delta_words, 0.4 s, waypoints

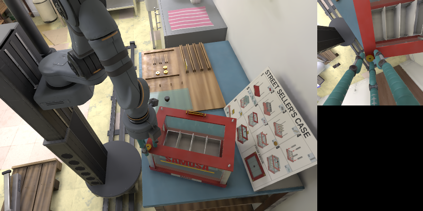R -108 673 355, -1 100 1, 96 0 29, 37. Base. Camera 875, -8 77 63, 99 10 0

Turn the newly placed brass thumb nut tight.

R right 0 ccw 55 tipright 1
